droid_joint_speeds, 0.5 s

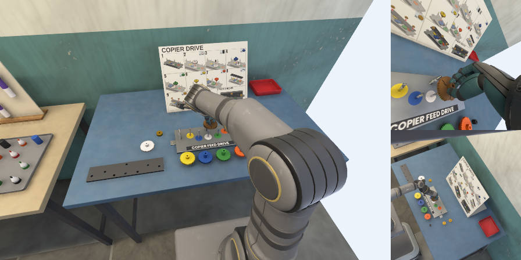R joints 3 5 16 109 -45 50 77, 497 7 102, 2 -5 -100, 76 -65 4, 8, tips 13 29 104, 20 50 105, 6 49 105. Torso joints 442. Base. Head -9 47. Camera 18 146 574, 68 -11 -73, -16 -99 0

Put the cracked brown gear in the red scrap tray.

[0.63, 0.25, -0.07, -0.28, 1.01, -0.61, -1.98, 1.00, 0.000, 0.003, 0.000, -0.001, -0.002, -0.001, -0.002, -0.002, -0.001, 0.000, 0.000, 0.000, 0.000, 0.00, 0.00]
